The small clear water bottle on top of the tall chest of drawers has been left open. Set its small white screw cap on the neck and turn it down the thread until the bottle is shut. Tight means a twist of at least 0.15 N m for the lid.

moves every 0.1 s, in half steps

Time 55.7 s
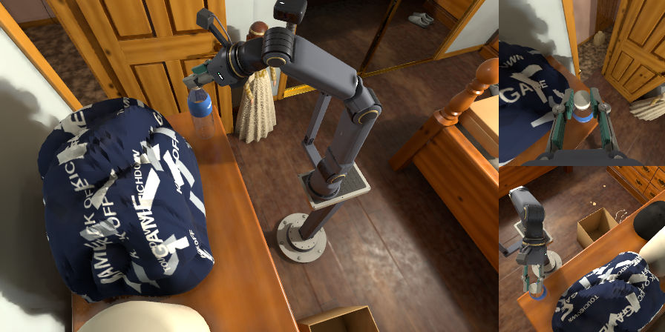C561 R469604367426557535543500590028e569618358

R496512500498536496500
R495512498498536496500
R496512500498536496500
R496512500498536496500
R496512500498536496500
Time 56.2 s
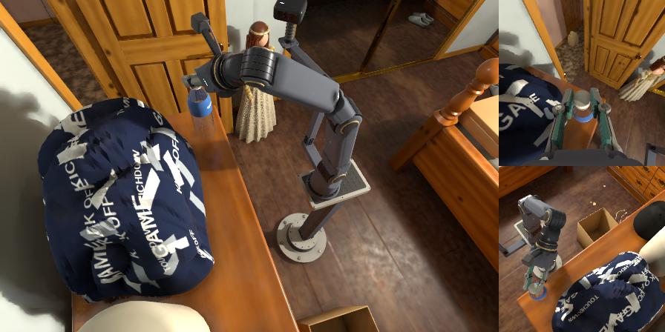C561 R469604367442558557570500571028e555620352

R497512497499532498500
R497510499499524498511
R496508500499514498500
R496504502499506498519
R498504501
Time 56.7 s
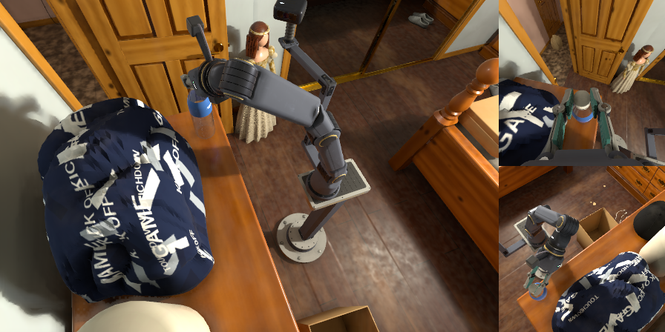C561 R469604366453557567582500557028e544625346

hold
hold
hold
hold
R500498500500498500500
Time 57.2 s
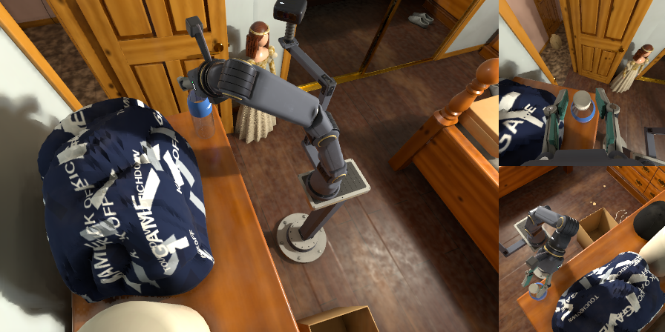C561 R468605366454558567582500557048e544625346

R500496500503484501500
R501496502503468503500
R502496499502452504500
R502498499502438504500
R504500498502430506500
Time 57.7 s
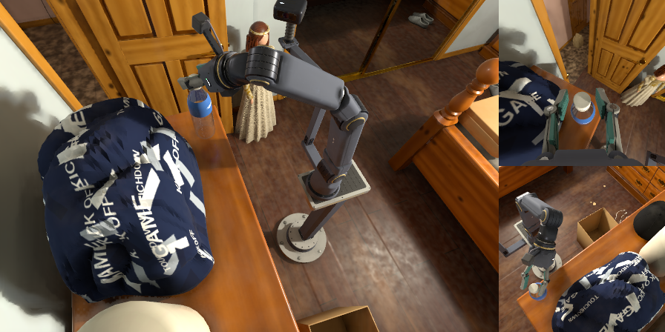C561 R468604367432555548558500582048e564618356

R504500498502430506500
R503498501502450504500
R503498501499474503500
R502500499499486503500
R500500500501488502500
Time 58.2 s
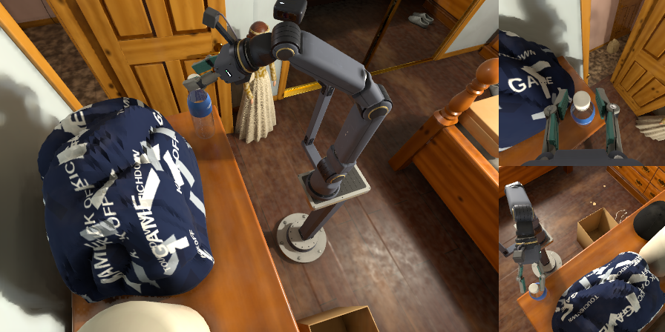C561 R469604367417552519522500598048e577618362

R500500500500488500500
R500500500500488500500
R500500500501488502500
R500500500501490502500e507500512
R504494498501490502500e506502526
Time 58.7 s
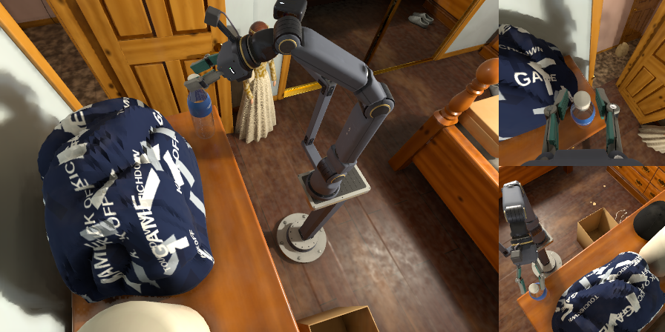C561 R469604367415552509511500599048e579618364

R506494500501488502500e504504542
R501500502498486501500e498506553
R496504502498480501500e491510567
R498504501501474502500e483518585
R496504502501478502500e481518575
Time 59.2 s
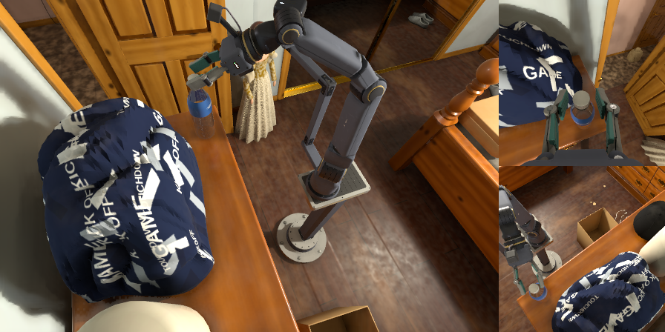C561 R470603367414550495494500600048e577620380

Re487510536
hold
hold
R501500497500500500486
R502500495500500500460
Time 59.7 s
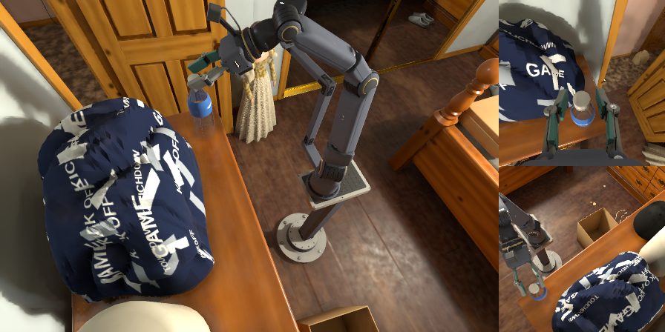C561 R469604367414550491490500599048e576622385

R503500497500500500460
R502500499500500500460
R500500500500500500460
R500500500500498500461
hold
